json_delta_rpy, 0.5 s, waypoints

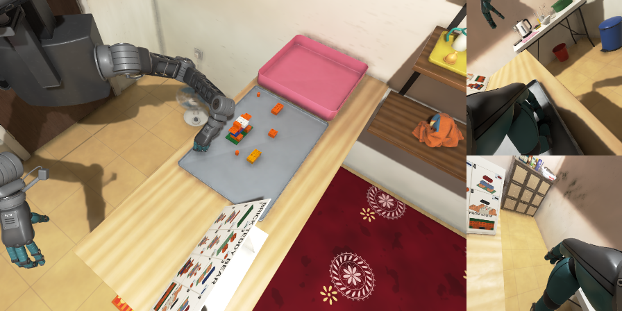R 636 10 1010, 0 0 -100, 100 0 0, 96, tips 15 -12 123, 21 106 124, 4 106 125, -13 107 122. L 254 494 781, 0 0 -100, -60 80 0, 4, tips 18 -33 106, 18 -60 108, 7 -44 65, -10 -41 58. Base. Camera 950 424 1781, -53 16 -83, 21 98 5

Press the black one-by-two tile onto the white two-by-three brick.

{"right": {"position": {"x": 0.0, "y": -0.1, "z": 0.1}}, "left": {"position": {"x": 0.6, "y": -0.4, "z": 26.8}, "rotation": {"roll": 0.1, "pitch": 0.0, "yaw": 0.0}, "grip": 0.00, "thumb": {"thumb_x": 0.0, "thumb_y": -3.0, "thumb_z": -1.0}, "index": {"index_x": 1.0, "index_y": 6.0, "index_z": -2.9}, "middle": {"middle_x": 0.0, "middle_y": -0.5, "middle_z": -0.9}, "ring": {"ring_x": 0.0, "ring_y": -1.0, "ring_z": -0.6}}}
